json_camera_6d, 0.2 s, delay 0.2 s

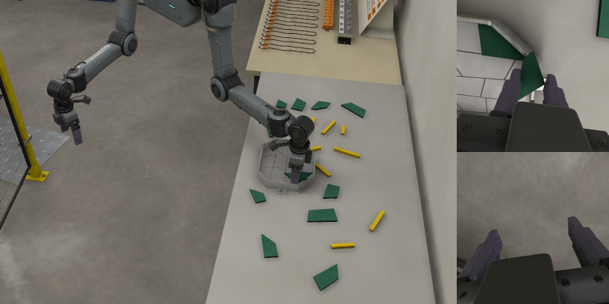R -605 -67 1955, -1 75 66, -67 -49 55, 94. L 236 83 1773, 0 76 65, -25 63 -73, 34. Base. Camera 1301, 1 -75 -66
{"right": {"position": [-0.605, -0.067, 1.955], "rotation": [-0.740, 0.441, -0.508, -0.673, -0.491, 0.553], "gripper": 0.094}, "left": {"position": [0.236, 0.083, 1.773], "rotation": [0.967, 0.164, -0.194, -0.254, 0.633, -0.731], "gripper": 0.034}, "base": [0.000, 0.000, 0.000]}

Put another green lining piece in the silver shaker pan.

{"right": {"position": [-0.605, -0.067, 1.955], "rotation": [-0.740, 0.441, -0.509, -0.673, -0.491, 0.553], "gripper": 0.094}, "left": {"position": [0.275, 0.004, 1.863], "rotation": [0.640, 0.499, -0.584, -0.768, 0.422, -0.481], "gripper": 0.000}, "base": [0.000, 0.000, 0.000]}
